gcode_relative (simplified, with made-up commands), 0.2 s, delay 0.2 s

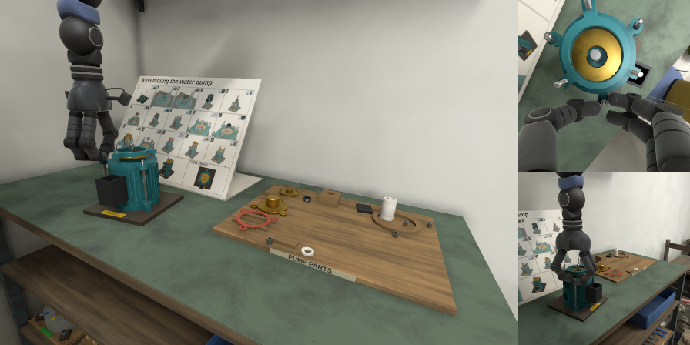R 645 3 129, 0 0 -100, -97 -26 0, 8, tips 0 -16 158, 15 15 160, -15 14 160. Base. Camera 141 -498 303, 93 20 -30, 22 -97 4

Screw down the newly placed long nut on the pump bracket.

G91 G1 X-0.1 Y-0.3 Z-1.6 A-0.1 B0.0 C2.8 S0.0
M100 (thumb) 0.0 3.0 0.0
M100 (index) 0.0 -2.0 0.0
M100 (middle) 0.0 -2.9 0.1
